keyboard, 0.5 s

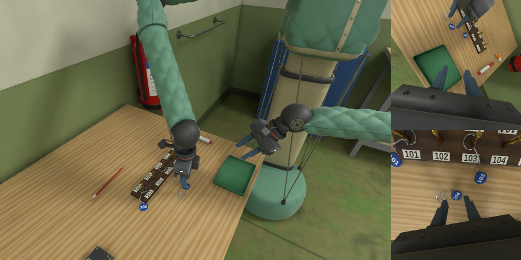R -20 597 470, 1 100 -1, 21 0 98, 38. L 178 515 535, -62 77 11, -28 -35 89, 39. Camera 640, 1 62 78, 100 -2 0

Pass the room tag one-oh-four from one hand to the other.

R> a1 f27 w2 x3
